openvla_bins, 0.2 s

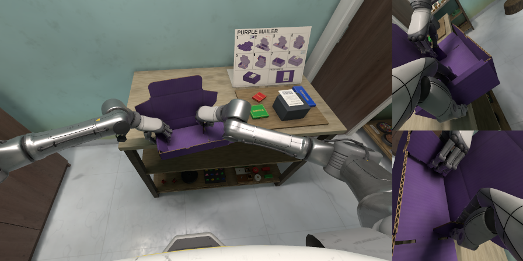R 34 -29 794, -3 30 95, -93 -36 8, 0, tips 18 44 132, 18 57 135, 7 49 68, -11 47 60. L -164 45 755, 2 58 81, -97 22 -14, 37, tips 16 -34 134, 25 -88 135, 6 -86 136, -11 -83 131. Base. Head -5 52. Camera 1476, 0 -61 -79

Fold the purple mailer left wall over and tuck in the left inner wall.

128 128 128 128 128 128 0 128 128 128 128 128 128 128 128 128 128 128 128 128 128 128 124 129 128 87 128 126 128 128 128 128 128 126 128 128 128 128 128 128 128 128 128
